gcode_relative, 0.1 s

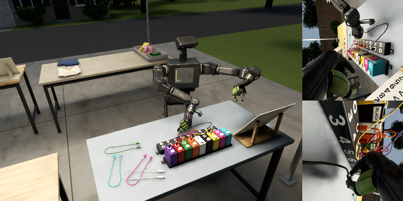R 605 -120 43, 9 -74 -66, 99 11 0, 1, tips 15 36 124, 16 59 125, 7 44 64, -10 43 57, -22 42 51. L 594 279 256, 70 -13 -70, 17 99 -1, 13, tips 15 -27 124, 15 -67 125, 6 -44 74, -10 -40 66, -22 -39 60. Base. Camera 1755 -349 935, -87 3 -49, 5 100 -4

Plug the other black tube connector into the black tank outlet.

T1 G91 G1 X2.6 Y3.1 Z6.5 A3.2 B0.0 C-0.9 S0.0
T2 G91 G1 X10.2 Y-9.5 Z5.5 A0.0 B0.1 C0.5 S13.0
